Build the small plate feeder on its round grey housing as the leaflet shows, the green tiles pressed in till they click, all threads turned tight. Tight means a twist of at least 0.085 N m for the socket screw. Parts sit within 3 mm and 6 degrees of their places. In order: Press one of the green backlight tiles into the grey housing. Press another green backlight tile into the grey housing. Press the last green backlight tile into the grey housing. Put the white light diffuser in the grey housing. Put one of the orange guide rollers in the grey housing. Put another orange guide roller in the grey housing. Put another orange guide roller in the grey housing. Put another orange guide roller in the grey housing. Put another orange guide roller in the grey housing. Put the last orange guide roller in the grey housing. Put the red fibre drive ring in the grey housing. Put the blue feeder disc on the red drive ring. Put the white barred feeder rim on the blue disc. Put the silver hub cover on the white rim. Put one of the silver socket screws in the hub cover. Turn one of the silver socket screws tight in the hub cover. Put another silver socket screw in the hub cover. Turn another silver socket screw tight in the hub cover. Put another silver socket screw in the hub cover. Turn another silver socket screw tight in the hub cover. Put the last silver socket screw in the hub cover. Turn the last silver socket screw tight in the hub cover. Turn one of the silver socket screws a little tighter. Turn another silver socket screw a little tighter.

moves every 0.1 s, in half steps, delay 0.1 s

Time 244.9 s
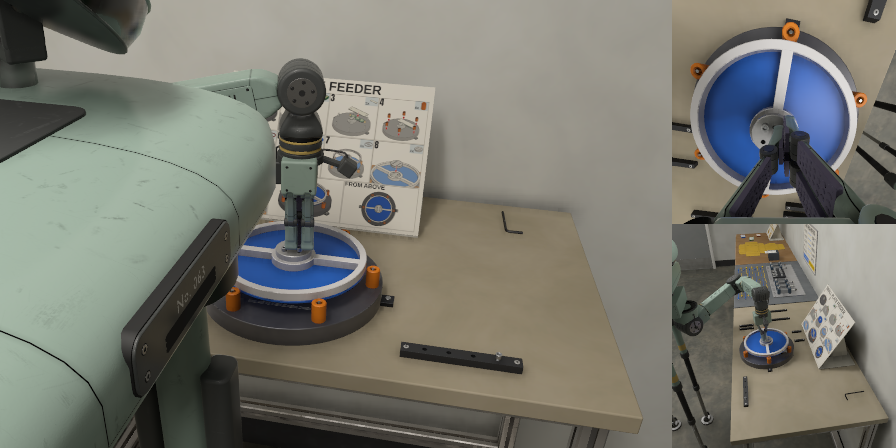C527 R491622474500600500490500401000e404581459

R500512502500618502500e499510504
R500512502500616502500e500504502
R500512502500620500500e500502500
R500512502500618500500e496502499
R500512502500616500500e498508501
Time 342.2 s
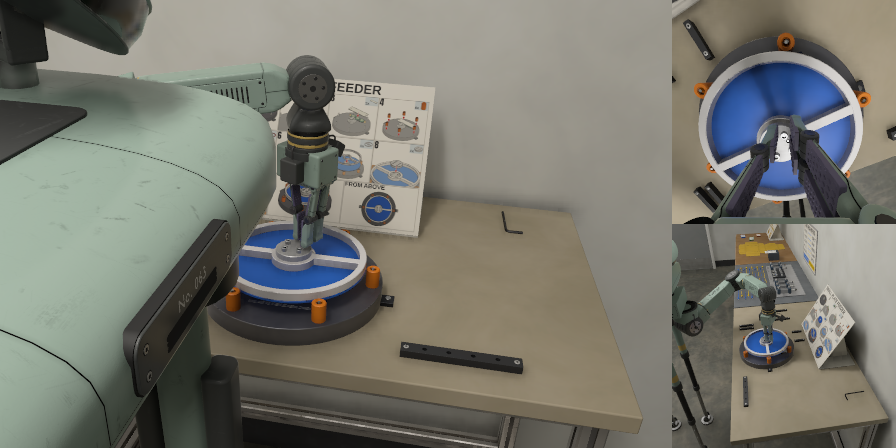C527 R493623482500600500580500440014e407575458

R500502498
R502500499500496498500
R500500500500472500500
R498500501500446500500
R496500501500432500500e496504501
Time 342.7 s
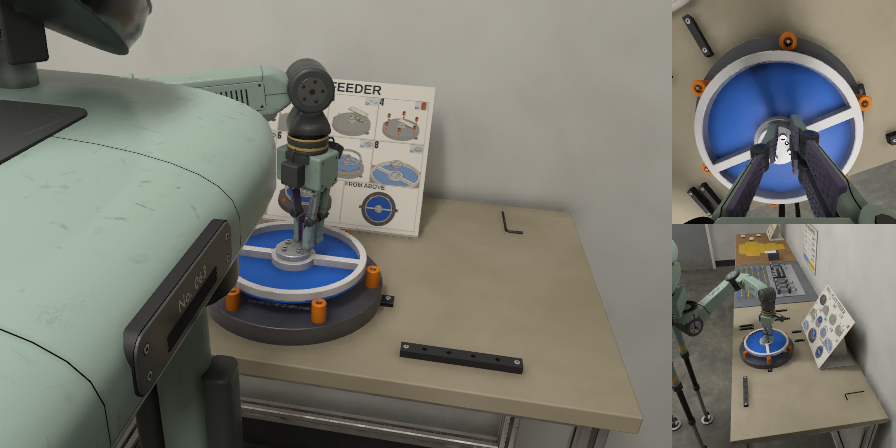C527 R493624482500600500585500447014e407574457

R496500501500430500500
R495500503500432500500e497494495
R494500501500436500500e495514503
R496500499500460500500
R500500500500488500492
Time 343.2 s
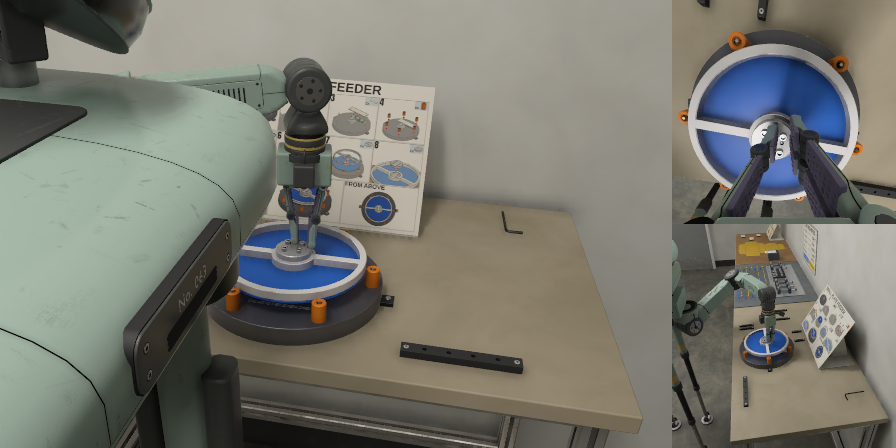C527 R492623482500600500600500509014e406575457

R500500500
hold
R502500500500500500500
hold
R500500500500500500496
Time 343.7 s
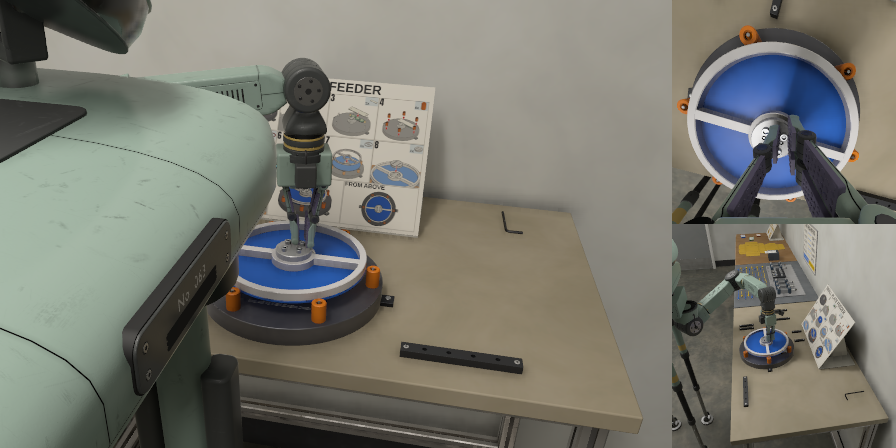C527 R492623482500600500599500515009e406575457

hold
hold
R504500501500544500500
R506500499500588500500
R506500499500602500500e507546522
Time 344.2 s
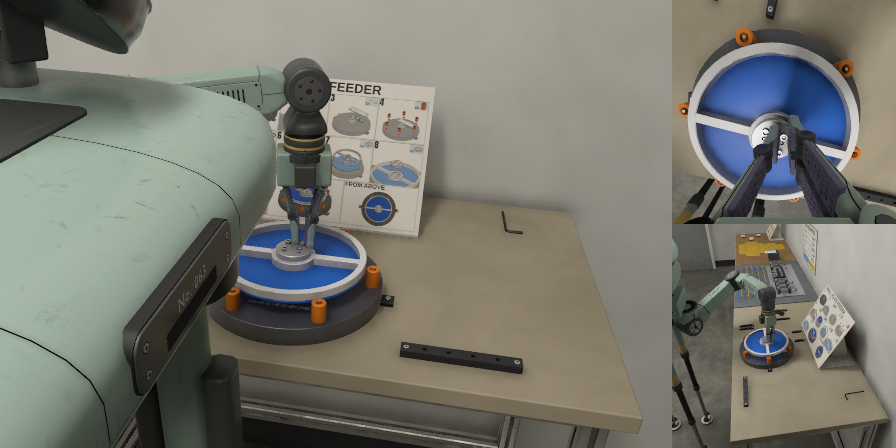C527 R492623482500600500600500493009e407578459

R507500497500598498500
R504500499500560498500
R500500498500522500500
hold
hold
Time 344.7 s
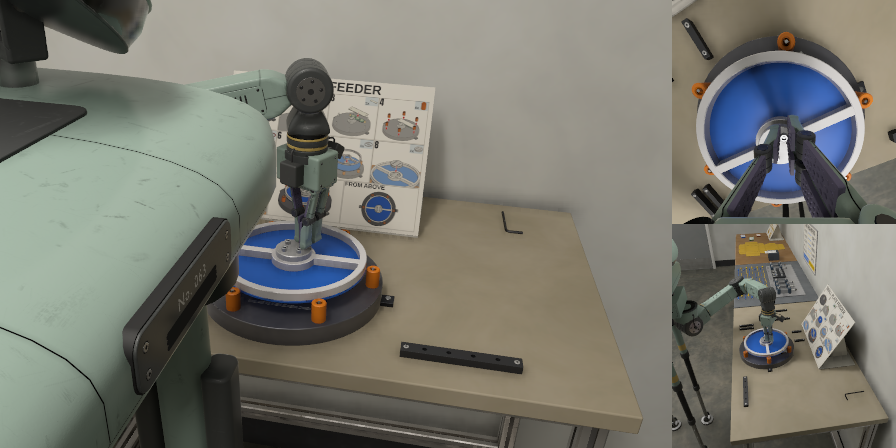C527 R493623482500600500580500440008e408584462

R500500500500500500506
hold
hold
hold
hold
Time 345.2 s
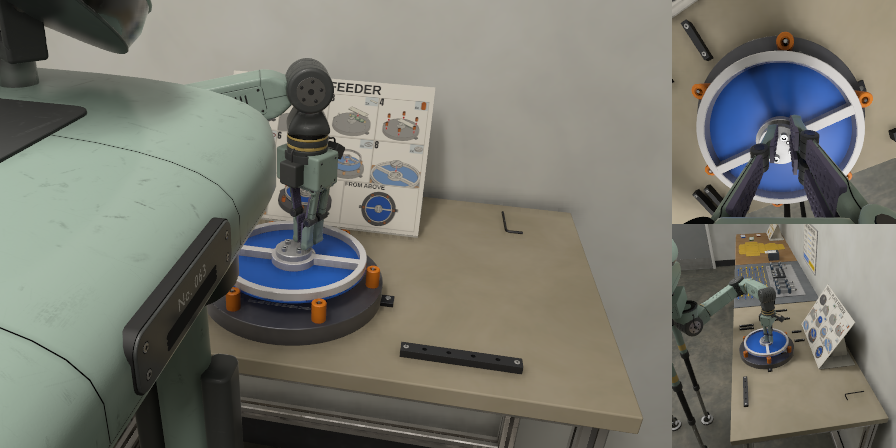C527 R493623482500600500580500440014e408584462

R500492500
R499482498500500500506
R496474493500506500500
R490466483500514500530
R478446464500528500500e478456472
R464430442500544500540e468454464
